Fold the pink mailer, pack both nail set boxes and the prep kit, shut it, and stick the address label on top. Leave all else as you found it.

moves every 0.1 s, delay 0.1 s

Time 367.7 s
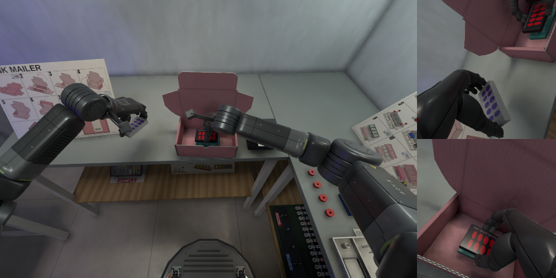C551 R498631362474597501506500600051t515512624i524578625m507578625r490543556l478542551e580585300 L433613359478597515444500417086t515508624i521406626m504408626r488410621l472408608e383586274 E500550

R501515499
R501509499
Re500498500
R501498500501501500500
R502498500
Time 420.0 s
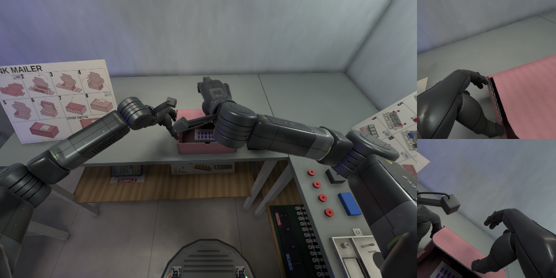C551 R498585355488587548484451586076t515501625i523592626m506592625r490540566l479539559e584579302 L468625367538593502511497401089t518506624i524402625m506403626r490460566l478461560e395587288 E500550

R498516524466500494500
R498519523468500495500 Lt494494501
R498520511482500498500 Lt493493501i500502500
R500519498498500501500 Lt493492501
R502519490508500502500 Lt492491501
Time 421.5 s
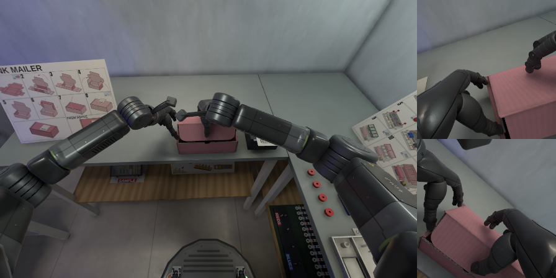C551 R496615362492599514482485597080t515497624i523592626m506592625r490540566l479539559e578584302 L468624367538592502511497401087t516505624i523402626m506403626r490460566l478461560e395587288 E500550

hold
Rt500507500
R501501502501500500500t499506501 Lt491489500
Rt499506501
R500501502501500500500 Li501502500
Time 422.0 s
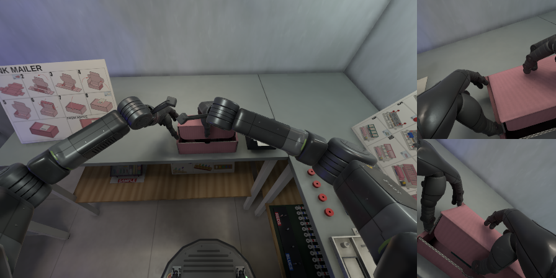C551 R497617363492598515482483597077t515500624i523592626m506592625r490540566l479539559e578585301 L468624367538592502511497401086t515504624i523403625m506403626r490460566l478461560e395587288 E500550

R501504501505500501500
R501508499510500502500 Lt491488501
R502511497511500502500t500507501 Li500501500
R501511496511500502500e508511489
R502508491508499502500
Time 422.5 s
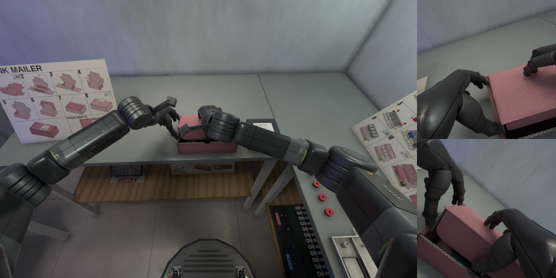C551 R497620362490596527483471594076t515502624i523592626m506592625r490540566l479539559e580589298 L468624367538592502511497401086t515504624i524404625m506403626r490460566l478461560e395587288 E500550

R502504485503498502500t500505500 L500511499
R502504482497499500500 L500505499i500500501
R501506483492500499500t500504500 L500498499
R500510484489499498500t500498500m500497500 L500491500i500499500
R500513486488499497500t500496500i501496500m500495500 L500486500t498494500
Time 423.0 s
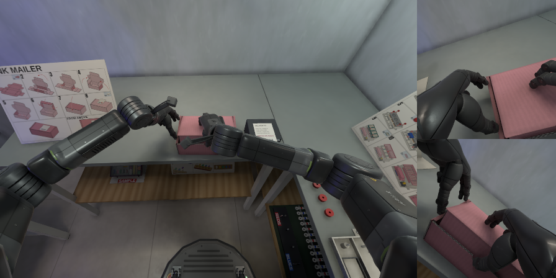C551 R497623354489596526482473594074t515506625i523595625m506596625r490540566l479539559e583592294 L468624366537593501511497401078t508496625i524404626m506403626r490460566l478461560e395587287 E500550

R500509490491500498500t500495500 L500487499t505506500
Ri500499500m500494500 L501494498t508510500
R501502497i500501500m500493500
R501502498 Lt504505499
Rm500493501
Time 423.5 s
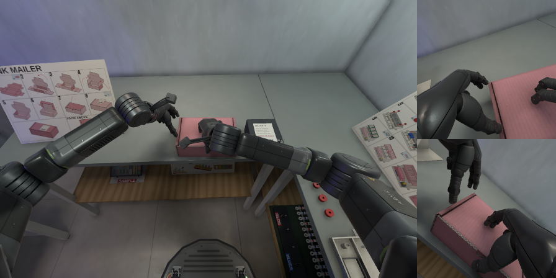C551 R497626351491598517481482596077t515501625i524592625m506595625r490540566l479539559e582592295 L468620366537593503511499401084t514502625i524403625m506403626r490460566l478461560e394586287 E500550

Rm500492501
hold
Rm500491501
hold
hold
R505480497501500500500t500501500i500497500m500494500e505490505 L501480500500504501500t500497500i500502500m500502500
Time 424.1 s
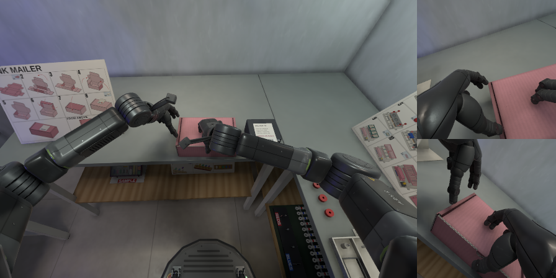C551 R497626351491598517481482596076t515501625i524592625m506592626r490540566l479539559e582592295 L468620366537593503511499401086t515504624i524403625m506403626r490460566l478461560e394586287 E500550

R512462493504501500500t500507500i500492500m500491500e512485506 L501463501500510502500t500491500i500508500m500507500
R527465487511503501500t500511500i500488500m500491499e527492492 L501468502500519504500t500487500i500512500m500512500
R543484479518505501500t500510500i500488500m500488500e541504473 L501485502499526506500t500488500i500512500m500512500
R550496475522506502500t500510500i500488500m500488500e548509461 L502493502499529507500t500488500i500512500m500512500
R551500475523506502500t500510500i500489500m500495500 L502495502500529506500t500489500i500512500m500512500
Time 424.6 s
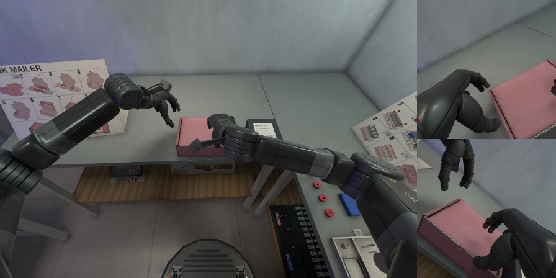C551 R508614346491594533485466593054t515511625i524580625m506579625r490540566l479539559e593589290 L469610367531595493485498401062t515492624i524415625m506414626r490460566l478461560e394578291 E500550

R551501476523505502500t500510500i500495500m500495500 L502496503500529506500t500499500i500503500m500504500
R551502475523506501500t500501500i499500500m500499500 L501496503500530507500t500494500i499503500m500504499r500500499l501499499
R550502475523506501500t500503499i499497499m500494499r500500499e537493450 L501496502500530507500t500501500i500503500m500503500r499500500l501500500
R551503475523506501500t500502500i500497500m500498500r499500500e533487454 L501496502499530506500t500496500i500505500m500504500
R550506477523505501500t500504499i500499500m500499499e526487459 L502496501499529506500i500502500m500501500r500500501
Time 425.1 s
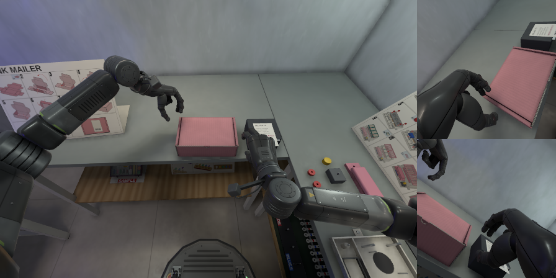C551 R535614334495572569495431572036t515520625i523572625m506570625r490540566l479539559e615590264 L468608368512597480436492423042t515482624i523425626m506425625r490460565l479461559e399572299 E500550

R545513483522505501500t501509499i500497500m500497499r500500498l500500499e517492468 L502497501500527506500t501485498i499506499m500506498r500500498l500500498
R530527497515503501500t500501500i500501500m500501500r501500500l500500501e502504485 L501497501500518504500t500499500i500501500m500501500r501500500l500499500
R513538510507501501500t500505500i500497500m500498500l501500500e491514500 Lt500495499i500503499m500503499
R504528511503501500500t499498501i500501500m500502501r500500501 Lt499505501i501498500m500498501r500500501l500500501
R500509504
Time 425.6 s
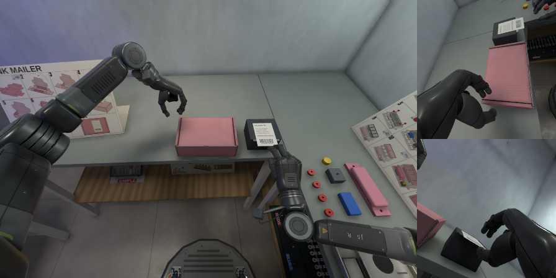C551 R554624331499548588501412548027t515526624i523569625m506568625r491540565l479539559e621589252 L468607369496597478413486452032t515476624i523430625m506429625r491460565l479461559e408568306 E500550

Rt500497500
hold
hold
hold
R499499500
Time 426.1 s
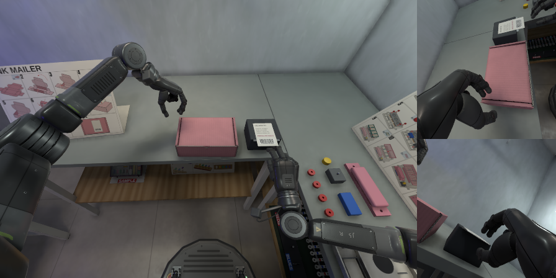C551 R554627332500547588501412547030t515524624i523569625m506569625r490540566l479539559e620591252 L468607369496597478413486452036t515479625i524428625m506428625r490460566l479461560e408568305 E500550

L498500499
hold
L499499499
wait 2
R500499511
R500499523
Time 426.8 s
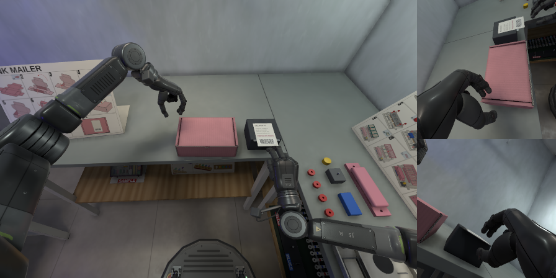C551 R554626332500547588501412547030t515524624i523569625m506569625r490540566l479539559e620591252 L468607369496597478413486452036t515479625i524428625m506428625r490460566l479461560e408568305 E500550

R499499526
R499499522
R500499517
R499498514
R499499508
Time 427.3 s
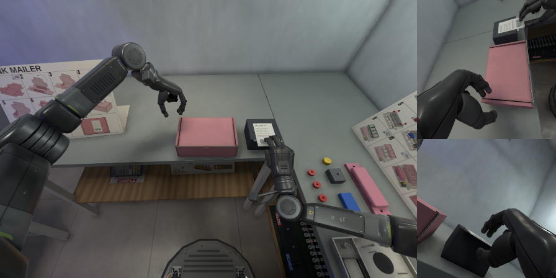C551 R554627344500547588501412547030t515524624i523569625m506569625r490540566l479539559e617592257 L468607369496597478413486452036t515479625i524428625m506428625r490460566l479461560e408568305 E500550

hold
R500499499
hold
Rt500503500i500498500m500497500
Rt500505500i500496500m500495500
Rm500495500
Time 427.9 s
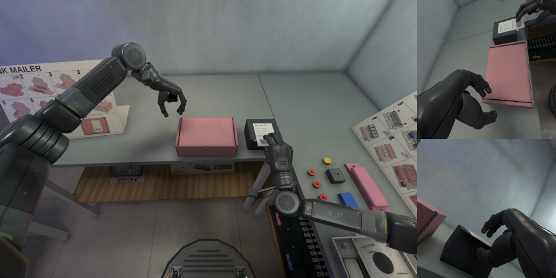C551 R554627346500547588501412547028t515525624i523568625m506568625r490540566l479539559e617592258 L468607369496597478413486452036t515479625i524428625m506428625r490460566l479461560e408568305 E500550

Rt500504500i500496500m500495500
Rt500504500i500496500m500495500
Ri500496500m500495500
Rt500504500i500496500m500495500
Rt500504500i500496500m500495500
